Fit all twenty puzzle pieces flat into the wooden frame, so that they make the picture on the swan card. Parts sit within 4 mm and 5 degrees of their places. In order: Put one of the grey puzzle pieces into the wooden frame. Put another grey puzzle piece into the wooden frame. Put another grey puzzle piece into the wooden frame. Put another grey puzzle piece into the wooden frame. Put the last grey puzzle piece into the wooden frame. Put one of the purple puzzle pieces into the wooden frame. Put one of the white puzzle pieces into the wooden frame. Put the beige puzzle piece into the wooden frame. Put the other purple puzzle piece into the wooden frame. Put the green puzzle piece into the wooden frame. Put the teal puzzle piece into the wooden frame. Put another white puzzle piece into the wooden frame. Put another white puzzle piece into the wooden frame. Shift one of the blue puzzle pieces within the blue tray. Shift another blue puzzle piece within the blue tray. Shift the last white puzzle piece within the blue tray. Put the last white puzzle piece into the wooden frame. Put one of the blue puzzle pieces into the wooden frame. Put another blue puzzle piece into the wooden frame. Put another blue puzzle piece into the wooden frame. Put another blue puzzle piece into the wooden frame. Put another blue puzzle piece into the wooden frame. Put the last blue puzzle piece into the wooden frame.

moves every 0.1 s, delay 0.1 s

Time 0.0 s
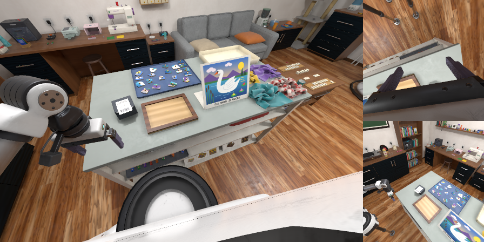C553 R433595292500600500402500479110e416564209

hold
B500501503
B501503510
B503506521
B504509531
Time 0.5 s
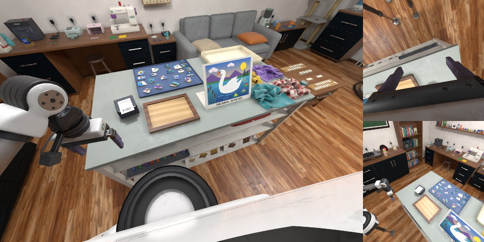C553 R433595292500600500402500479110e415564209

B505512541
B505515550
B506517557
B507519563
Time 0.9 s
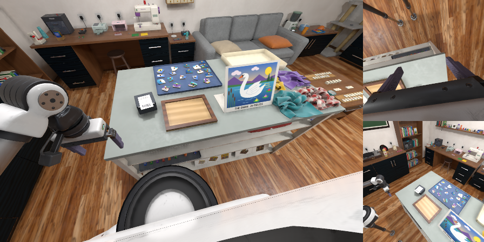C553 R433595292500600500402500479110e416564209

B508520569
B508521573
B508522576
B508523577
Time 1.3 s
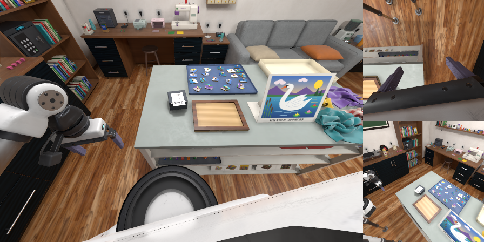C553 R433595292500600500402500479110e416564209

B507523576
B507522574
B507521571
B507519566
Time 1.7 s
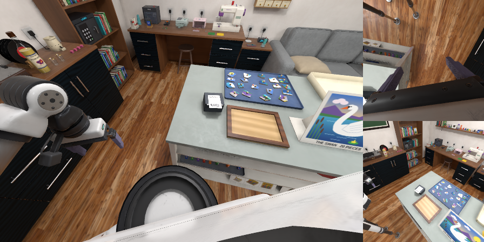C553 R433595292500600500402500479110e417564211

B507517560
B506515553
B505513545
B504511536
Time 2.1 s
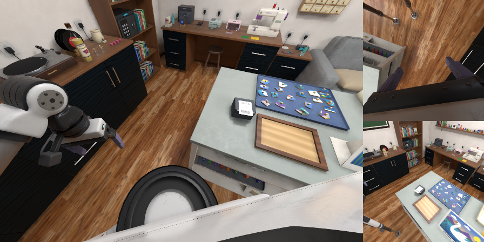C553 R433595292500600500402500479110e417564210

B503508526
B502505516
hold
hold
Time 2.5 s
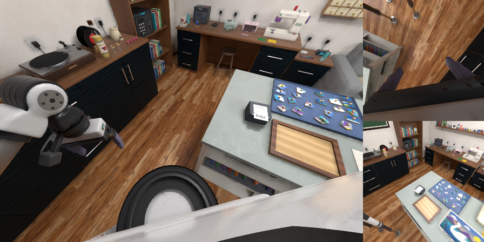C553 R433595292500600500402500479110e416564209

B500500500
B503502501
B512508500
B524515500
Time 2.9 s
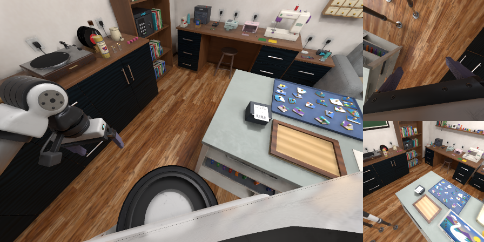C552 R433595293500600500402500479110e415564209

B534522500
B542528499
B548532499
B551533499
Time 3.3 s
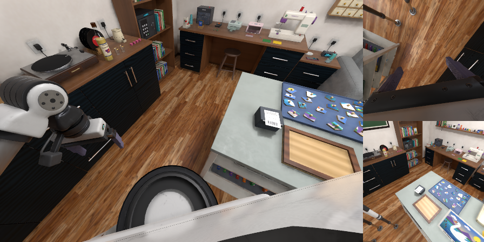C553 R433595293500600500402500479110e415564209

B551532499
B548530499
B541527500
B533522500
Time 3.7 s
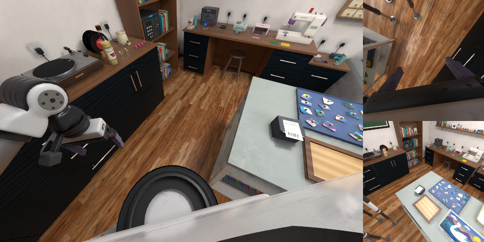C553 R433595292500600500402500479110e416564208

B523515499
B511507499
B503502499
B502503496
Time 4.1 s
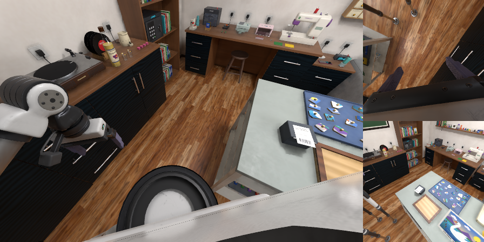C553 R433595292500600500402500479110e416564209

B505506490
B508510484
B511513480
B514516475
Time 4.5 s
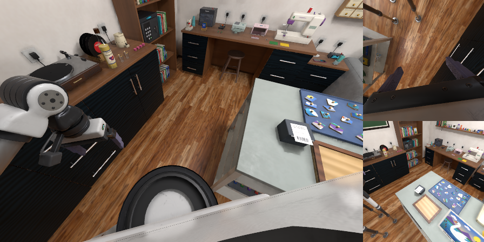C553 R433595292500600500402500479110e415564209

B517518470
B519521466
B521524462
B523526458
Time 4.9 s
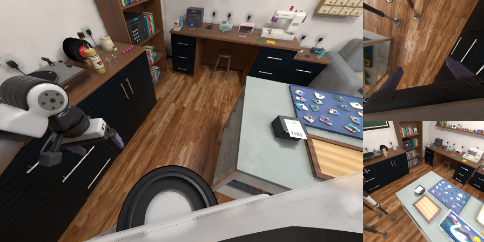C553 R433595292500600500402500479110e415564209

B526528453
B528530449
B530533446
B532535443
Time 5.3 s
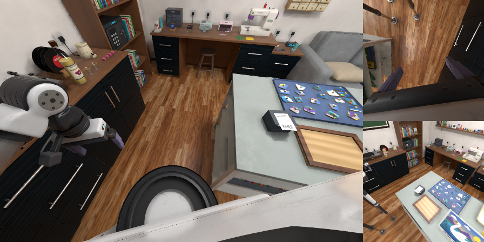C553 R433595292500600500402500479110e415564209

B533536440
B535537438
B536538436
B538540433
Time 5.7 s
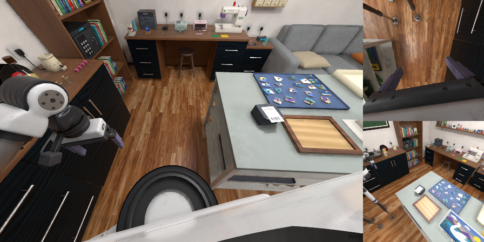C553 R433595292500600500402500479110e416564209

B539541431
B539541430
B540542429
B540542429
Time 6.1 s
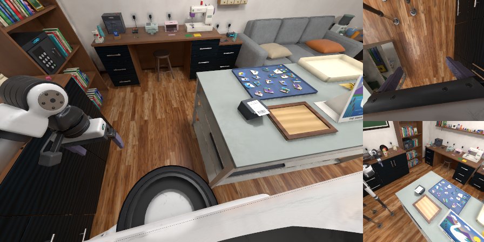C553 R433595292500600500402500479110e416564209

B540543429
B540543429
B540542428
B540541429
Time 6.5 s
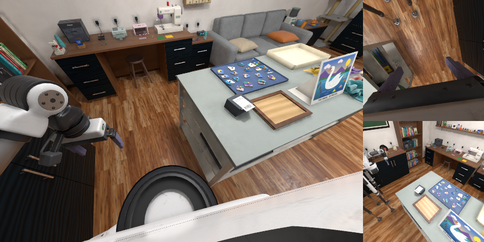C553 R433595292500600500402500479110e416564209

B539541431
B538540433
B537539434
B536538436
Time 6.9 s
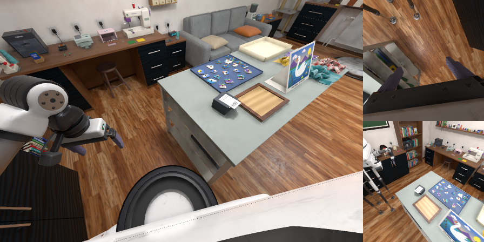C553 R433595292500600500402500479110e416564209

B534537439
B532535442
B530533445
B529531448
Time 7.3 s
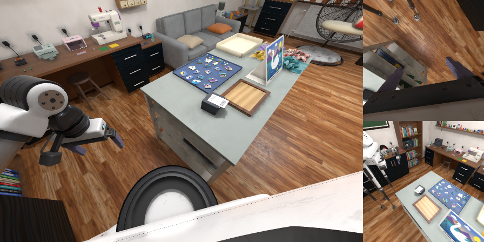C553 R433595292500600500402500479110e416564209

B527529452
B524527456
B521525460
B519522464
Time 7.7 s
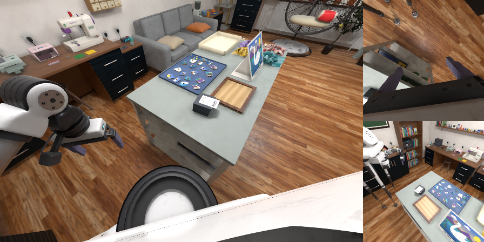C553 R433595292500600500402500479110e417564207

B517519469
B515516474
B512513478
B509511483
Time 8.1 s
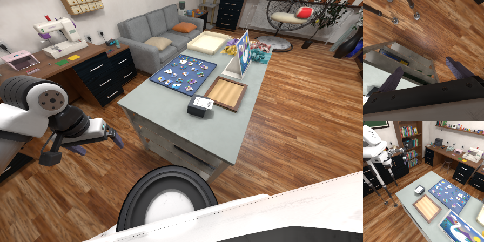C553 R433595292500600500402500479110e416564207

B506508488
B504505493
hold
B502502500
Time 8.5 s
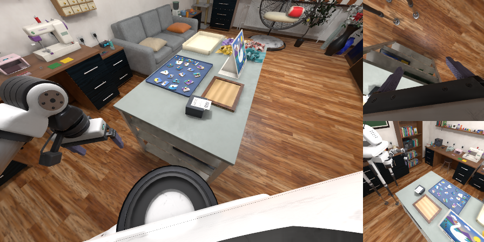C553 R433595292500600500402500479110e416564209

B503504500
B506507500
B509510500
B512513500
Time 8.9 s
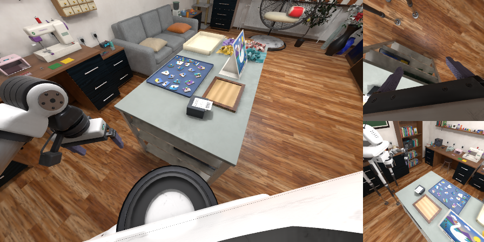C553 R433595292500600500402500479110e416564209

B514516500
B516519500
B518521500
B520524500
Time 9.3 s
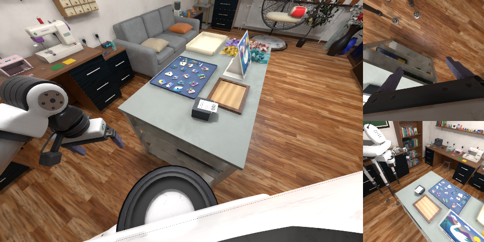C553 R433595292500600500402500479110e416564209

B522526500
B524528500
B525530500
B527532500
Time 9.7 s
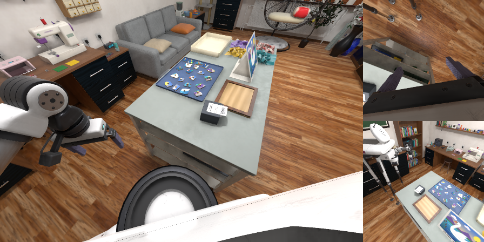C553 R433595292500600500402500479110e415564209

B529534500
B531537501
B532538501
B534539500
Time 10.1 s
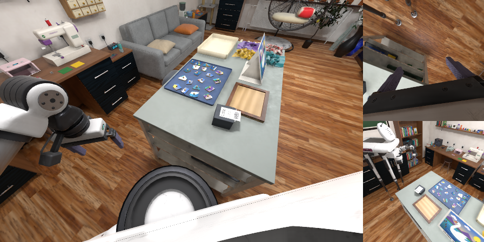C553 R433595292500600500402500479110e418564208

B535541500
B536542500
B536543500
B537544500
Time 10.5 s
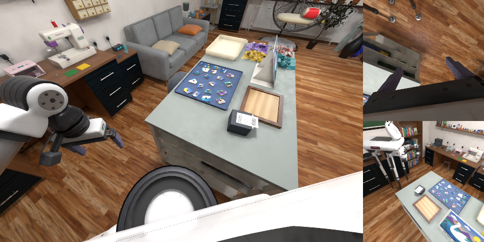C553 R433595292500600500402500479110e416564209

B538544500
B538545501
B538545501
B539545500
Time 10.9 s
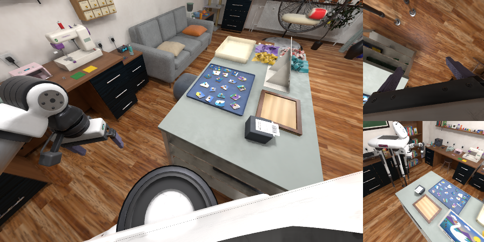C553 R433595292500600500402500479110e416564209

B539545500
B539545500
B538545500
B537545500
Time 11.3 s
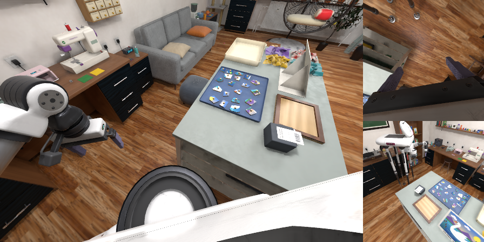C553 R433595292500600500402500479110e416564209

B537544501
B537542501
B536541500
B534540500
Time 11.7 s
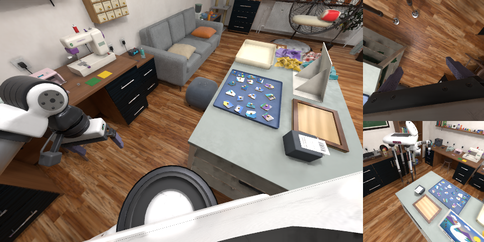C553 R433595292500600500402500479110e416564209

B533539500
B531538500
B530536500
B529534500
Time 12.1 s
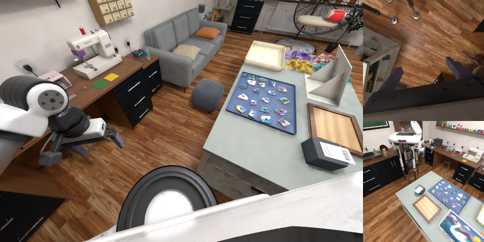C553 R433595292500600500402500479110e416564209

B527531501
B525529501
B523527500
B522525500
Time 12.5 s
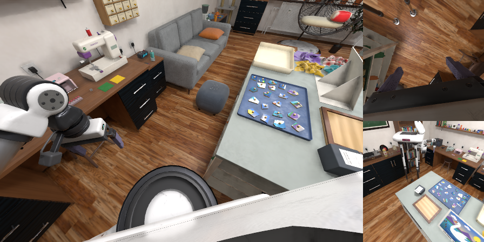C553 R433595292500600500402500479110e417564208

B520523500
B517521500
B514518500
B512515500
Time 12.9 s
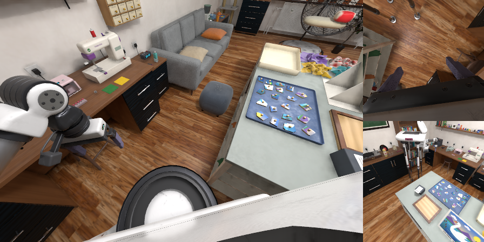C553 R433595292500600500402500479110e417564208

B511512500
B509509500
B506506500
B503504500
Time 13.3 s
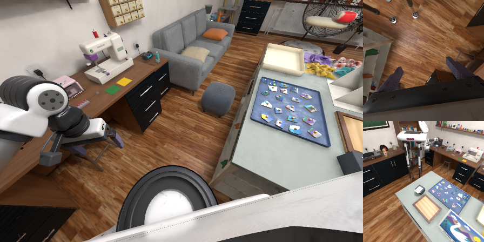C553 R433595292500600500402500479110e416564208

hold
hold
hold
hold
